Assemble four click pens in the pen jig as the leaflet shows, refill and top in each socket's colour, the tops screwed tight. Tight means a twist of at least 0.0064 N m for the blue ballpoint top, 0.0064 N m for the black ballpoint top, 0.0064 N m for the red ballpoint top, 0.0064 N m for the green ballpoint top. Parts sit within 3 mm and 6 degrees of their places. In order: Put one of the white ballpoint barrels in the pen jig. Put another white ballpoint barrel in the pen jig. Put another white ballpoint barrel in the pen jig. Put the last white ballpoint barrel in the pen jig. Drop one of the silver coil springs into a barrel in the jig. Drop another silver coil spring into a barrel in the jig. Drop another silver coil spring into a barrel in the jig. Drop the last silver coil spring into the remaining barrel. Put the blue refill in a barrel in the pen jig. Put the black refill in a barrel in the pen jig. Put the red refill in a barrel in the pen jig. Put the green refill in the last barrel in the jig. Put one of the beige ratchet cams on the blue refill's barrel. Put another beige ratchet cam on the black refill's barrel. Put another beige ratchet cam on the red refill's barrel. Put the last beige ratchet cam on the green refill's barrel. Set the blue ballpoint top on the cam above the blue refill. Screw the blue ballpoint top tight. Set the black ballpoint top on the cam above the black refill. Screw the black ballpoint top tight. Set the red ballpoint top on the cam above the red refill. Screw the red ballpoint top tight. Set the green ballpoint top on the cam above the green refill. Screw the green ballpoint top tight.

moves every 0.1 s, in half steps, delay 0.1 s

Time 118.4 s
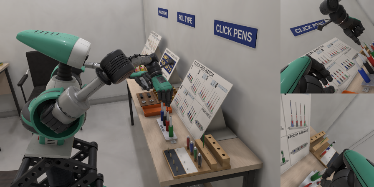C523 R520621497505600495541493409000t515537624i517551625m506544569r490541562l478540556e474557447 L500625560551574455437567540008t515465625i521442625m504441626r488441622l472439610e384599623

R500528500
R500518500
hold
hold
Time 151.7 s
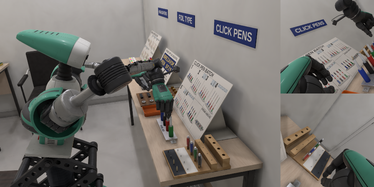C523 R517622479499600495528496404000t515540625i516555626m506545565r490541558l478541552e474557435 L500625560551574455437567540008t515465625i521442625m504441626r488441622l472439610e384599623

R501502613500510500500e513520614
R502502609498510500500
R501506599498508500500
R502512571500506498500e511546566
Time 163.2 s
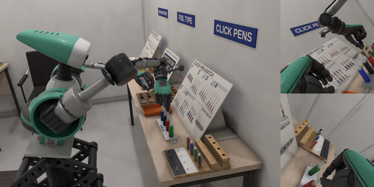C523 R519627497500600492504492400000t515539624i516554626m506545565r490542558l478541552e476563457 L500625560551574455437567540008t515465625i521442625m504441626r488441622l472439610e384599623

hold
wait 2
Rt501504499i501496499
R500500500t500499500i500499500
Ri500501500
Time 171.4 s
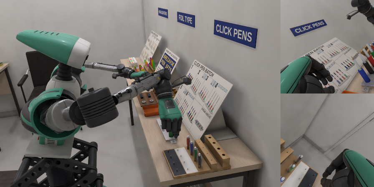C523 R521622443500600497517497402000t515539624i516554626m506545565r490542558l478541552e466566401 L500625560551574455437567540008t515465625i521442625m504441626r488441622l472439610e384599623

R502498605498522500500e540458607
R502498605500520500500e534468609
R502498605500518500500e525472614
R503500599500518500500e520484607
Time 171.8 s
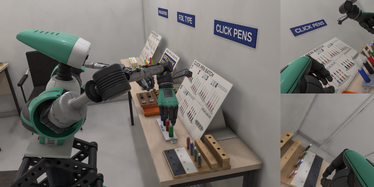C523 R521622461500600496504496400000t515539624i516554626m506545565r490542558l478541552e472560418 L500625560551574455437567540008t515465625i521442625m504441626r488441622l472439610e384599623

R502498589500516500500e511488596
R501500575500514500500e506494585
R501502563500514500500e506504569
R500508548500512500500e508512553
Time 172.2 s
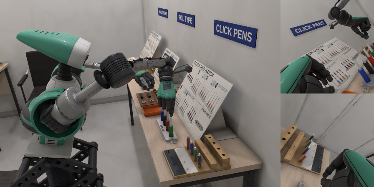C523 R521622479499600495493495400000t515539624i516554626m506545565r490542558l478541552e475558438 L500625560551574455437567540008t515465625i521442625m504441626r488441622l472439610e384599623

R502516532
R502516518
hold
R500502502
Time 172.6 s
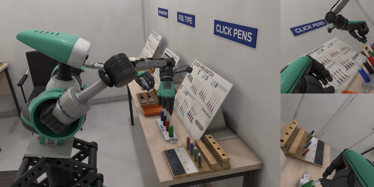C523 R521625485498600495489495401000t515539624i516554626m506545565r490542558l478541552e476560447 L500626560551574455437567540008t515465625i521442625m504441626r488441622l472439610e384599623

hold
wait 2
R498500498498500500500
R498502498496500500500
hold
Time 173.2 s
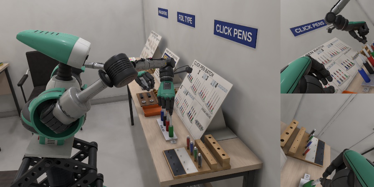C523 R521625485499600494489494401000t515539624i516554626m506545565r490542558l478541552e476560447 L500625560551574455437567540008t515465625i521442625m504441626r488441622l472439610e384599623

R500506500
R500508500
R500508500
R500506500
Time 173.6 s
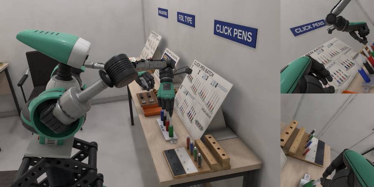C523 R521626485499600493489493401000t515539624i516554626m506545565r490542558l478541552e477561447 L500625560551574455437567540008t515465625i521442625m504441626r488441622l472439610e384599623

hold
hold
hold
Rt500503499i500496499
R498502500t500499500i500499500
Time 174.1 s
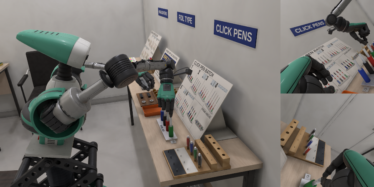C523 R522627485499600493489493401000t515539624i516554626m506545565r490542558l478541552e477561447 L500625560551574455437567540008t515465625i521442625m504441626r488441622l472439610e384599623

Ri500501500
Rt500499500i500502500
Rt500498500i500503500
R500496498t500497500i499503500
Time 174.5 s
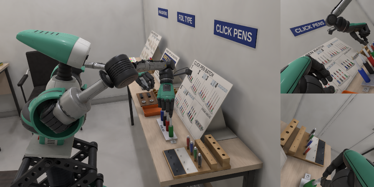C523 R521627485499600493489493401000t515537625i516556626m506545565r490542558l478541552e477561447 L500625560551574455437567540008t515465625i521442625m504441626r488441622l472439610e384599623

R500480498t500492500i499508500m500500502r500500502l500500502
R500462496t500487500i499513500m500501504
R505454489t500484500i499517500m500499506r500499506l501498504
R511458477500498500500t500486500i499515500m500500504l500499503
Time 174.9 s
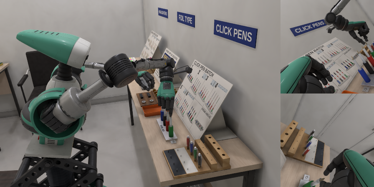C523 R521624484499600493489493401009t515530625i515563626m506545567r490541559l478541554e476560447 L500625560551574455437567540008t515465625i521442625m504441626r488441622l472439610e384599623

R513474471500488500500r500499505l500500503
R514490469500478500500m500500502r500500502l500500502
R519498458500470500500m500499504r500500502
R525498442500468500500e486484446
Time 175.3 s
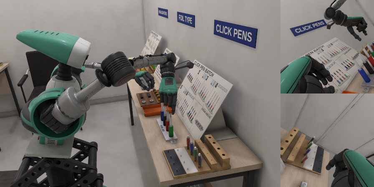C523 R524618479499600494496494400030t515516625i514578626m506545571r490540565l478540557e475558442 L500625560551574455437567540008t515465625i521442625m504441626r488441622l472439610e384599623

R530498431500466500500l501500501
R533500427500464500500
R530500431500464500500
R527500439502466498500l500499501
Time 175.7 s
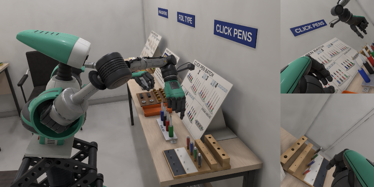C523 R530618467500600494520494402030t515516625i514578626m506544574r490540566l479540559e472555430 L500625560551574455437567540008t515465625i521442625m504441626r488441622l472439610e384599623

R522502450502464498500
R517506458500466500500e487518436
R517516460500474500500e492524445
R517528460500486500500e499532454
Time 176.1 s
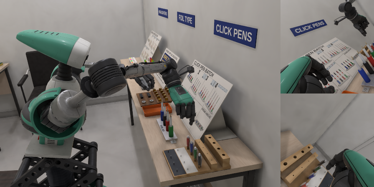C523 R535619456502600495544495410030t515516625i514578626m506544574r490540566l478539560e469557416 L500625560551574455437567540008t515465625i521442625m504441626r488441622l472439610e384599623

R516550466e508540465
R511566473
R506566485
R500548496500500498500
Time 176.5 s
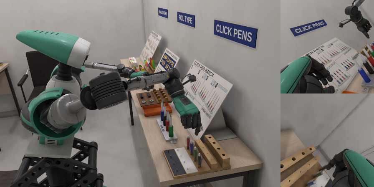C523 R538628449502600495549495413030t515516625i514578626m506544574r490540566l478539560e470564409 L500625560551574455437567540008t515465625i521442625m504441626r488441622l472439610e384598623

R500524500
R500508500
hold
hold
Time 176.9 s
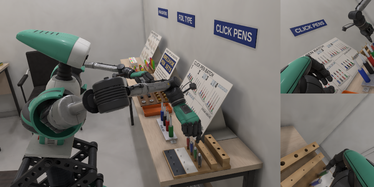C523 R539634449503600495549495413030t515516625i514578626m506544574r490540566l478539560e471567409 L500625560551574455437567540008t515465625i521442625m504441626r488441622l472439610e384598623

R498514500t500503500i500495500
R498528502t500505500i500493500
R498538500t500505500i500493500e511530493
R500536500t500505500i500492500
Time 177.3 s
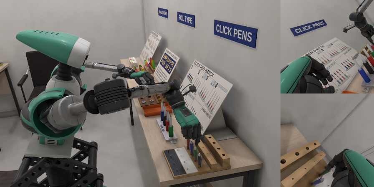C523 R538638449503600495549495413024t515519625i515573626m506544574r490540566l478539560e472568409 L500625560551574455437567540008t515465625i521442625m504441626r488441622l472439610e384598623

R498526500t500505500i500492500
R500512502t500505500i500492500
R498504500t500505500i501492500
Rt500505500i501492500
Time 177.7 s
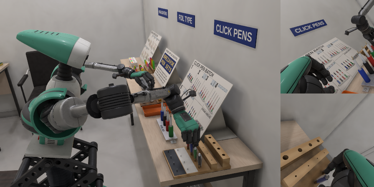C523 R538643449503600496549495413014t515525625i515564626m507544574r490540566l478539560e473572408 L500625560551574455437567540008t515465625i521442625m504441626r488441622l472439610e384599623

Rt500506500i501492500
Rt500506499i501492499
Rt500506500i501493499
Rt500505500
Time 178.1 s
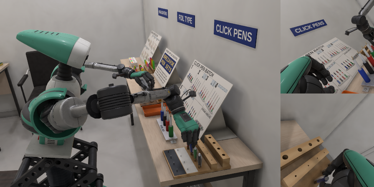C523 R538643449503600496549495413003t515531624i516555626m506544574r490540566l478539560e473572408 L500625560551574455437567540008t515465625i521442625m504441626r488441622l472439610e384599623

Rt501504499i501495498m500500499
Rt501507497i502490496m500500497r500500497l501501498
Rt501509497i502489496
Rt501511497m500500497r500500497l501501497
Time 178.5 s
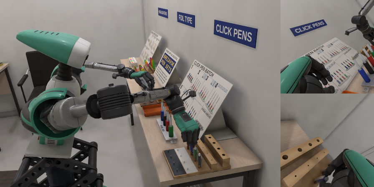C523 R538643449503600496549495413002t515531624i517553626m506544572r490540564l479540558e473572408 L500625560551574455437567540008t515465625i521442625m504441626r488441622l472439610e384599623

R500496502m500500497r500500497
R500488502500498500500m500500497l500500498
R500472500500490500500i501489496m500500497r500500497l500500498
R498456500500480500500
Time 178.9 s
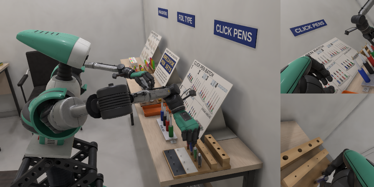C523 R538641449503600496550495414001t515532624i517553626m507544569r490540562l479540556e473572408 L500625560551574455437567540008t515465625i521442625m504441626r488441622l472439610e384599623

R498436500500472500500i502489496m500500497r500501497l500501498
R498422500500466500500e467476470
R500410504500464500500m500500497r500501497l500501498e465474472
R497410510500462500500e469478476
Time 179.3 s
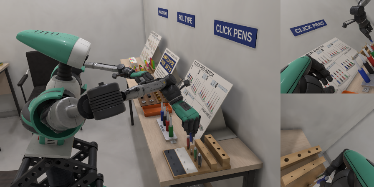C523 R538628449504600496567494426001t515532624i516553626m507544566r490541559l478541553e468569403 L500625560551574455437567540008t515465625i521442625m504441626r488441622l472439610e384599623

R493418525500464500500e476480485
R487432539500464500500m500501498r500501499l500501498e483480494
R484456549500464500500
R484474549500466500500
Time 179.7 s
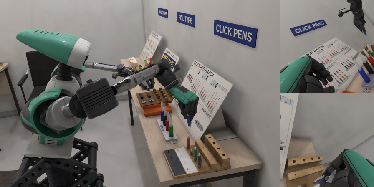C523 R536613455505600497583494445002t515532624i516553626m507544563r490542557l478542551e463564400 L500625560551574455437567540008t515465625i521442625m504441626r488441622l472439610e384599623

R484490551502466500500
R483494558502466500500
R477498574500464500500e508492517
R474498590500464500500e513486528
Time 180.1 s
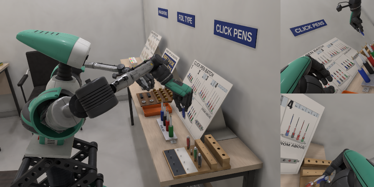C523 R533610466505600498594494467002t515532624i516553626m507545563r490542556l478542551e463563400 L500625559551574455437567540008t515465625i521442625m504441626r488441622l472439610e384599623

R471498597500464500500e516486534
R468500601502462500500e518488538
R468500601502460500500e519492541
R468498601502460500500e519492542
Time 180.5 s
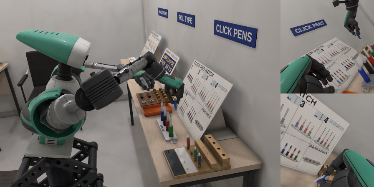C523 R527611486505600499600494492002t515532624i516553626m507545563r490542556l478542551e466561407 L500625560551574455437567540008t515465625i521442625m504441626r488441622l472439610e384599623

R468498601500462500500e521492547
R468500601500462500500e521494549
R471500593502466500500e519498546
R477500580502468500500e516502538
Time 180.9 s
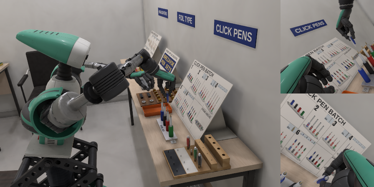C523 R519611508505600500597495522002t515532624i516553626m507545563r490542556l478542551e471559419 L500625560551574455437567540008t515465625i521442625m504441626r488441622l472439610e384599623

R483500556502472500500e511504523
R489498539502474500500
R488504535502480500500
R488510537500488500500
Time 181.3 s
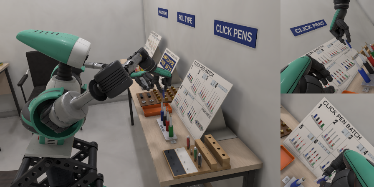C523 R517611517505600502592495538002t515532624i516553626m507545563r490542556l478542551e473559422 L500625560551574455437567540008t515465625i521442625m504441626r488441622l472439610e384598623

R490520533
R493528521
R497522508502500500500
R498508502
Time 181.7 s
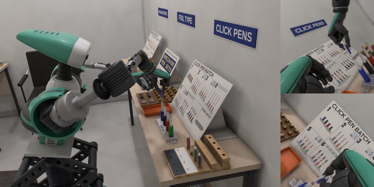C523 R515615523505600501591495541002t515532624i516553626m507545563r490542556l478542551e475561427 L500626560551574455437567540008t515465625i521442625m504441626r488441622l472439610e384599623

hold
hold
hold
R502502500500500502500
R506504503503500506500
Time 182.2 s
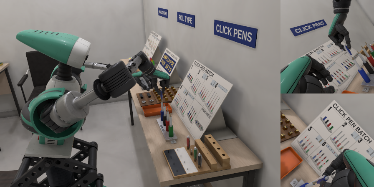C523 R515616523504600502591495541002t515532624i516553626m507545563r490542556l478542551e475561427 L500625560551574455437567540008t515465625i521442625m504441626r488441622l472439610e384599623

R506506503503500508500
R502508500
R498508500500500500500t503510497r500501499
R498508500502500496500
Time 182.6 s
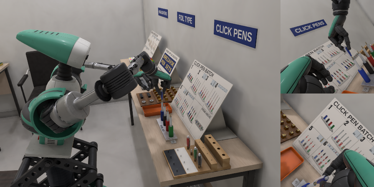C523 R515617524500600504591498541002t515532624i516553626m507545563r490542556l478542551e476563427 L500625560551574455437567540008t515465625i521442625m504441626r488441622l472439610e384599623

R498506500503500494500e496494498
R496508500503500490500
R494510499505500489500t500510497
R494512497505500489500
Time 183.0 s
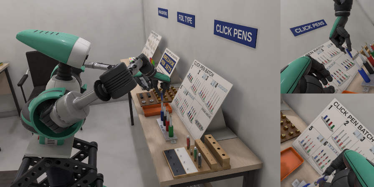C523 R515618524504600505591494541002t517532624i516553626m507545563r490543556l478542550e476562426 L500625560551574455437567540008t515465625i521442625m504441626r488441622l472439610e384598623

R496510496505500489500
R496510498
R496510498
R496506500
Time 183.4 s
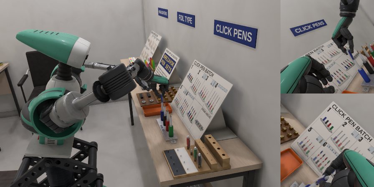C523 R515621523511599509590486541002t516532624i516553626m507545563r490543556l478542550e475563424 L500625560551574455437567540008t515465625i521442625m504441626r488441622l472439610e384598623

R494502497
R492500497
R494500497
R502500500497500506500
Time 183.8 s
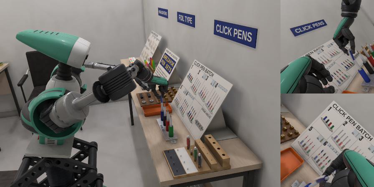C523 R514622523511599509590486541002t516532624i516553626m507545563r490543556l478542550e475563424 L500625560551574455437567540008t515465625i521442625m504441626r488441622l472439610e384598623

R508502503495500511500
R511502505492500515500
R511502505494500515500
R508504503497500510500e503500512
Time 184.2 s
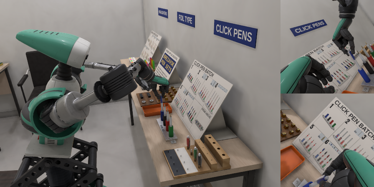C523 R514622523505600505591493541002t516532624i516553626m507545563r490543556l478542550e476563426 L500625560551574455437567540008t515465625i521442625m504441626r488441622l472439610e384598623

R502508500
R500506500500528500500
R498504500500564500500e496476556
R500502500500564500500
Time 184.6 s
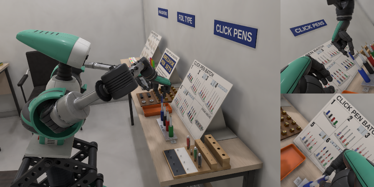C523 R515623523501600504593498535002t516532624i516553626m507545563r490543556l478542550e477563428 L500625559551574455437567540008t515465625i521442625m504441626r488441622l472439610e384598623

R500502500500534498500
R500502498500510500500
hold
hold
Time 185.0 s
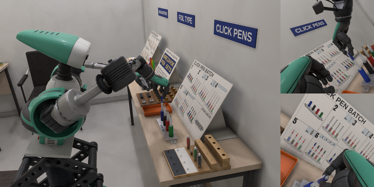C523 R515623523502600504600498507002t516532624i516553626m507545563r490543556l478542550e476560436 L500625560551574455437567540008t515465625i521442625m504441626r488441622l472439610e384599623

hold
Rt500506499i501493498
Rt500501500i500498500
Rt500499500i500501500
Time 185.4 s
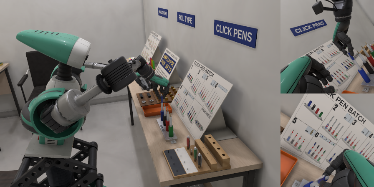C523 R515623523502600504600498507002t515532624i516553626m507545563r490543556l478542550e476560436 L500625560551574455437567540008t515465625i521442625m504441626r488441622l472439610e384599623

Rt500499500i500501500
Rt500498500i500502500
Rt501498500i500503500
Rt500494499i499509499m500500502r500499502l500499501
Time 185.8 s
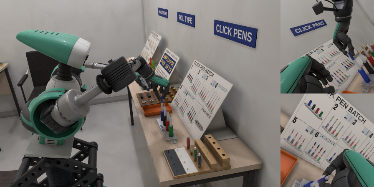C523 R515624523502600504600498507005t515530624i516555626m507545563r490543556l478542550e476560436 L500625560551574455437567540008t515465625i521442625m504441626r488441622l472439610e384599623

Rt500492500i499513499m500497504r500497503l501497503
R500500500t500495500m500499507r500498506l500498503
Rt500499500m500500504r500499504l501498506
R498498504498502496500t500502500m500500503
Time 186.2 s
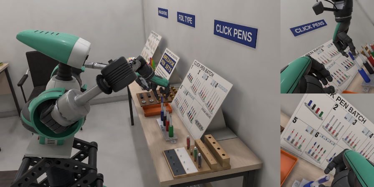C523 R515624523502600504600498507016t515523624i515566625m507543567r490540559l478540553e476560436 L500625560551574455437567540008t515465625i521442625m504441626r488441622l472439610e384599623

R490496515495504487500m500500502r500500502l501500503
R481496524494504479500r500500502l500500502
R471498527497506473500m500500502r500500502
R465502522499506470500m500500502r500500502l500500502e481474544
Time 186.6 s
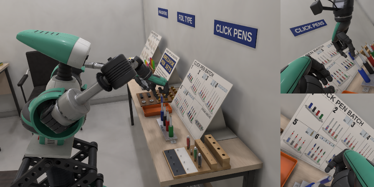C523 R514623526509600501599491506016t515525624i515569625m507543570r490540563l479539557e475558440 L500625560551574455437567540008t515465625i521442625m504441626r488441622l472439610e384599623

R461506510500506468500m500500502r500500502
R464506496500506468500m500500502r500500502
R477506487499506470500m500500502e498498520
R493504487501506474500e509512513
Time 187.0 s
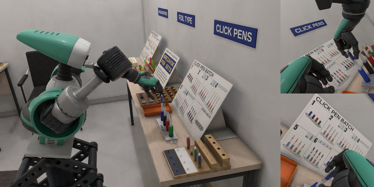C523 R507624528531595500595470501016t515525624i515569625m507543572r490540565l478539559e471554447 L500625560551574455437567540008t515465625i521442625m504441626r488441622l472439610e384599623

R511506491500504484500m499501501e511516505
R521504494
R523502493
R517498490
